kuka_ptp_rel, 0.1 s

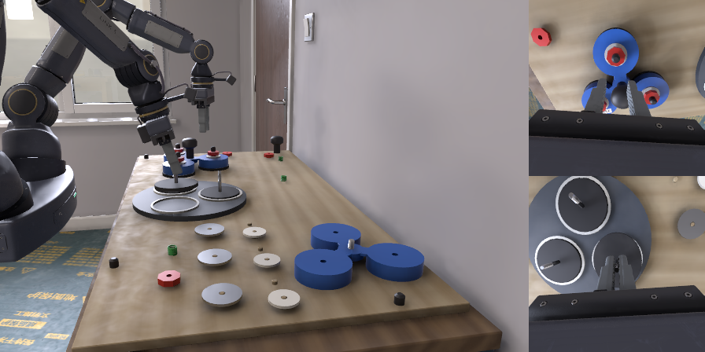R joints -16 23 7 118 -46 39 52, 435 -109 115, 30 1 -95, 5 -100 0, 6. L joints -2 31 -7 83 -17 66 -13, 520 279 142, 0 -1 -100, -27 -96 1, 30. Torso joints 519. Base. Camera 448 -1061 358, 18 95 -27, 98 -19 0

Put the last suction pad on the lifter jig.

R: PTP_REL {A1 -0.18, A2 0.27, A3 -0.14, A4 0.12, A5 -0.36, A6 -0.28, A7 0.50}
R: GRIP(0.0)
L: PTP_REL {A1 -0.01, A2 -0.05, A3 0.00, A4 0.06, A5 -0.01, A6 -0.02, A7 0.01}
